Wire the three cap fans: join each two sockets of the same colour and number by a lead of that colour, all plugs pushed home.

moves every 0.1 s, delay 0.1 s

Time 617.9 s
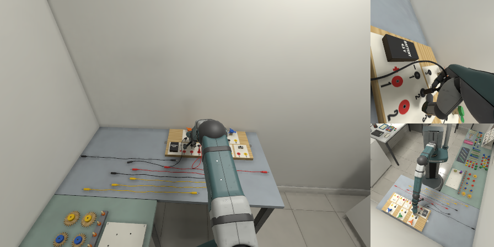C540 R513708448521596516461494592007t518531607i518562608m507544574e522597351

Ri500495500
Rt500502500i500495500
R500500500i500495500
Rt500500499i500498499
Rt500505497i501494497m500500498
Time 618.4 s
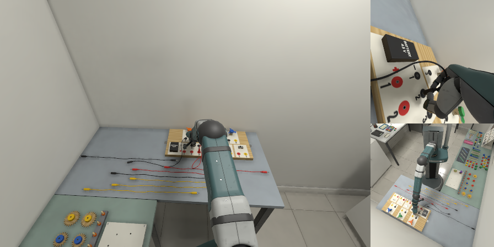C540 R513708448521596516461494592002t518533607i518557608m507544574e522597351

Rt501510494i502490494m500500497
Rt501511494i502489494m500500497
Rm500500497
Rt502513493i503487492m500500497
R501500500t503521487i505480486m500500497
R501501501t504526482i506476481m500500497
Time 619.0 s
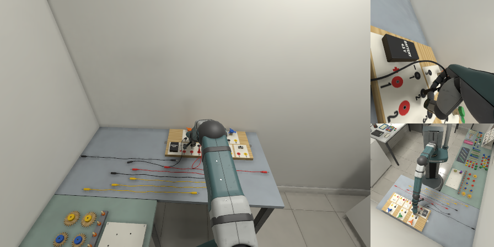C540 R513708448521596516461494592000t518535606i519556608m507544569e522598351

R501502501m500500497
R501504500t503527481i506475480m500500497
R501507500m500500497
R501510500m500500497
R501512500
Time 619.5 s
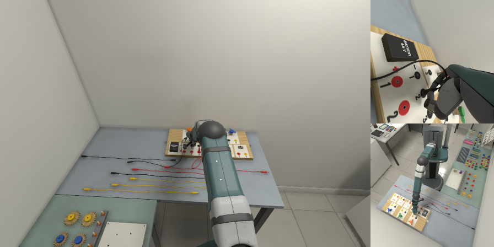C540 R513708449521596516461493592000t518535606i519556608m507544565e522598351

R501514500
R501514500m500501499
R500512500
hold
hold
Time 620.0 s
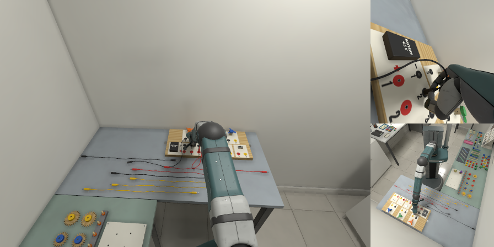C540 R512710449521596516461493592000t517535606i519556608m507545563e522600352

R501505500
R501499500
R501498500
Rt505528480i506474479
hold
hold
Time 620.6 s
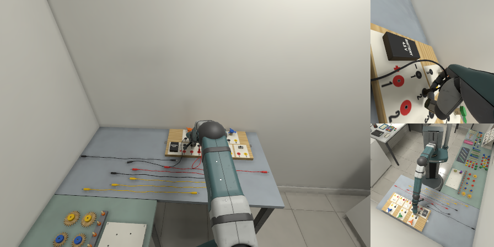C540 R513709448521596516461494592000t517535607i519555609m507545563e522599351

Rt505529478i507473477
hold
R501498500
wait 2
R501501500t504526483i506476481
R501503500t502510495i502493494m500499504
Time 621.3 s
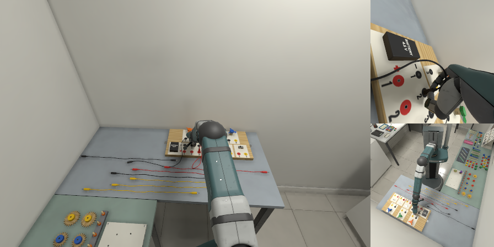C540 R513709448521596516461494592000t517535607i518556609m507545563e523599351

Rt498488502i498516501m499500507
R500502500t497479503i497525502m499499510
R500501500t497478503i496527502m499499509
R500497500t500485501i498514500
R498488498t500495499i499504499m500500502
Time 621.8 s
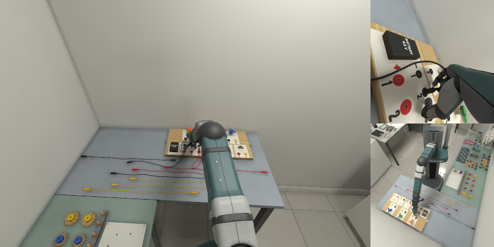C540 R513710448521596516461494592031t514516610i516580611m506543574e522599351

R495479496t501499499i500499500
R490468494498502503500
R485461493496506507500m500500499
R476458491494511512500
R465461489492515516500
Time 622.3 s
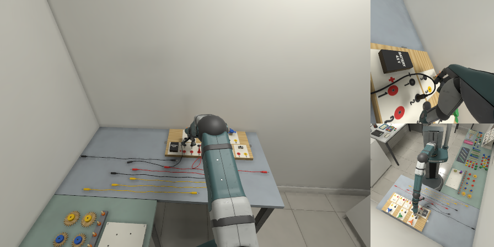C540 R508695445515598512467494594034t515513609i515581610m506543575e520586346

R452473484493513516500
R442487481495509514500
R436497478497505512500
R434501478498503511500
R434503477498502510500
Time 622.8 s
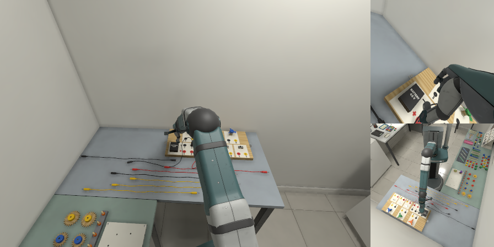C540 R480686436491600501484497599034t515513609i515581610m506543574e509579340

R434504477498502510500
R435506478498501510500
R438510479498500509500
R442516480497499507500
R446522481498498505500
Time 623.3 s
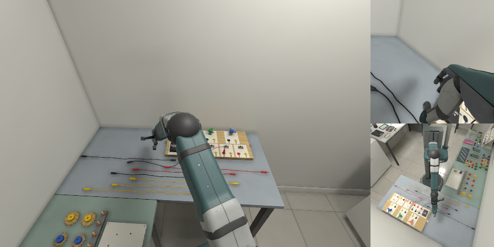C540 R447689424475597498487499599034t515513609i515581610m506543574e495583337

R453529484499496503500
R460532486500495501500
R469528489500495501500
R478521492
R488511496
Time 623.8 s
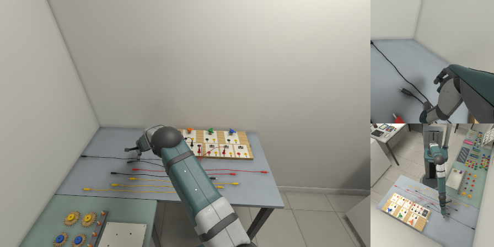C540 R426703417472596494480500598034t515513609i515581610m506543574e486596337

R496504499500499500500
hold
hold
R497502499t501505497i501494497
R493505499500499500500t502513497i502488497
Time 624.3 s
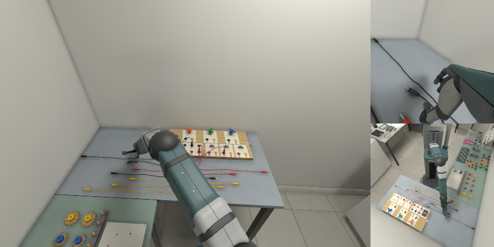C540 R424705417472596494479500598034t516513609i515581610m506543574e485598337

R488509498500498500500i502489498
R485512498500498500500t501511499i501489499
R483513498500498500500t500503499i501495498m500500499
R485514498500498500500t499497500i500496500m501500500
R490514498501498500500t500501500i500498500
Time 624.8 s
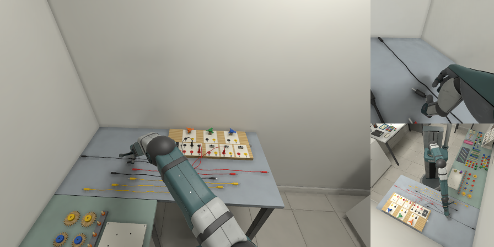C540 R417711416472596492475500597013t517527606i518566607m506543574e481606337

R495513499t500508497i502487495m500500498
R498513499t500501500i500499500m500500501
R499512500t501505499i501496499m499500500
R500511500t501499502i499506503m500500502
R500508500
